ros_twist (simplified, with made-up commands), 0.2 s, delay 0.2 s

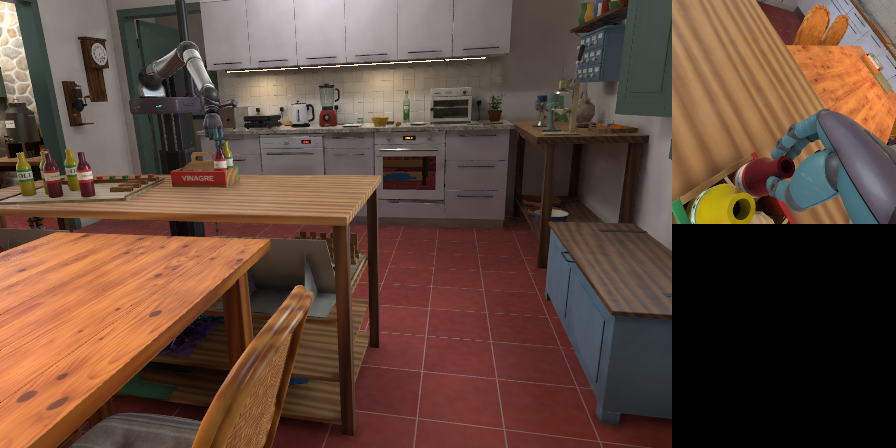R 495 574 996, 0 -1 -100, 87 49 0, 19, tips 16 26 124, 24 60 125, 6 62 125, -10 43 56, -22 42 51. Base. Camera 2317 1509 1190, -94 -22 -27, -22 97 -4

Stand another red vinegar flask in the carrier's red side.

twist: {linear: {x: 0.001, y: -0.001, z: 0.053}, angular: {x: 0.00, y: 0.00, z: 0.00}}
gripper: {position: 0.036}
thumb: {thumb_x: 0.000, thumb_y: 0.008, thumb_z: 0.000}
index: {index_x: -0.005, index_y: 0.001, index_z: 0.000}
middle: {middle_x: 0.000, middle_y: 0.000, middle_z: 0.000}
ring: {ring_x: 0.000, ring_y: -0.002, ring_z: 0.015}
little: {little_x: 0.000, little_y: 0.000, little_z: 0.008}
cmd_vel: {linear: {x: 0.000, y: 0.000}, angular: {z: 0.00}}
